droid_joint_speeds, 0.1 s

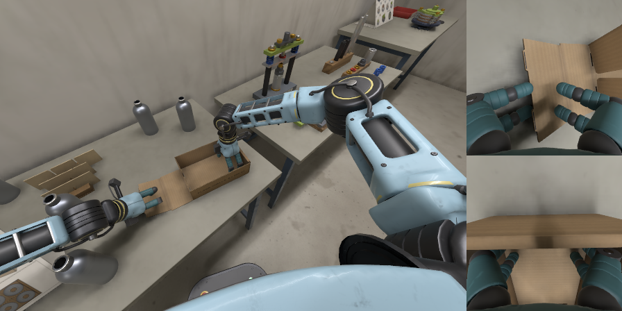R joints 92 24 -118 80 -83 64 42, 514 -117 16, 0 0 -100, -98 -21 0, 87, tips 19 -52 131, 19 51 131, -19 51 131, -19 -51 131. L joints 72 70 -107 127 -144 39 -2, 433 183 12, 48 -31 -82, 5 -92 38, 28, tips 19 23 110, 19 -21 109, -19 -23 109, -19 22 109. Torso joints 660. Base. Camera 121 -18 573, 59 -18 -79, -28 -96 0

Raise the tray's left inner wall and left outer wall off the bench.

[0.00, 0.00, 0.00, 0.00, 0.00, 0.00, 0.00, 0.23, 0.000, 0.000, 0.000, 0.000, 0.000, 0.000, 0.000, 0.013, -0.001, 0.000, 0.000, 0.000, -0.17, -0.17, 0.16, 0.05, -0.34, 0.48, 0.77, 0.89, 0.000, 0.000, 0.000, 0.000, 0.000, 0.000, 0.000, 0.000, 0.000, 0.000, 0.000, 0.000, 0.001, 0.000, 0.000, 0.00]
